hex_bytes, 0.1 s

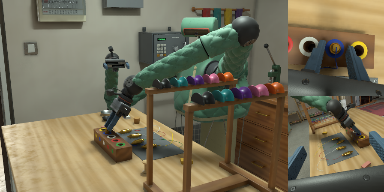R -147 258 1717, 23 7 -97, -97 0 -23, 110. L -153 450 1281, -52 83 -20, -36 0 93, 36. Camera 537, 0 24 97, 100 0 0

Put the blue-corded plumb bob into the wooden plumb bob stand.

8008008008008008000008158037DD800800800AB1
